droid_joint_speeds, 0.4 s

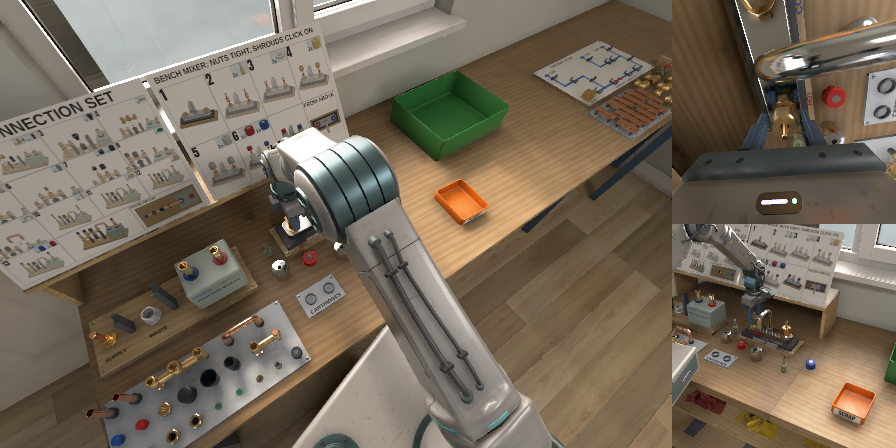R joints -76 57 -6 77 7 45 90, 244 590 87, 0 1 -100, -38 -93 -1, 45. Torso joints 589. Base. Head 41 58. Camera -25 196 798, 40 35 -85, 66 -75 0

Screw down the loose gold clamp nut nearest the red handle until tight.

[0.29, 0.00, 0.49, 0.01, -0.56, 0.00, -1.73, 0.59, 0.000, 0.000, 0.000, 0.000, 0.00, 0.00]
